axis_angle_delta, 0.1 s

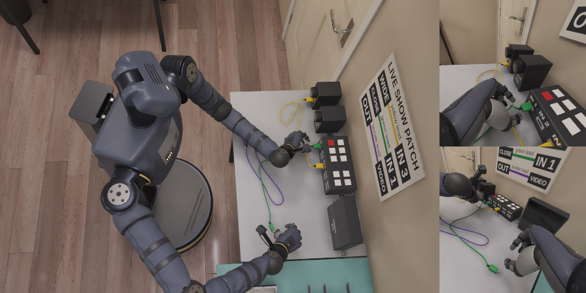R 568 -89 914, -18 35 -92, 71 69 12, 11, tips 15 29 124, 15 64 125, 7 44 74, -10 40 66, -21 39 60. L 588 292 856, 67 23 -71, 33 -94 0, 15, tips 15 -25 124, 15 -68 125, 7 -43 74, -10 -41 66, -21 -39 59. Base. Camera 388 -413 2322, -9 37 -93, 95 31 3

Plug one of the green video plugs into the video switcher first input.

right position: -0.8 -1.0 -3.0; rotation: -0.54 0.48 -0.70 8.6; gripper: 1.1; thumb: 0.0 -0.1 0.0; index: 0.0 0.1 0.0; middle: 0.0 0.0 0.0; ring: 0.0 0.0 0.0; little: 0.0 0.0 0.0
left position: -0.8 -3.6 2.0; rotation: 0.58 0.41 -0.70 0.7; gripper: 1.5; thumb: 0.0 0.0 0.0; index: 0.0 0.0 0.0; middle: 0.0 0.0 -0.1; ring: 0.0 0.0 0.0; little: 0.0 0.0 -0.1
base: 0.0 0.0 0.0
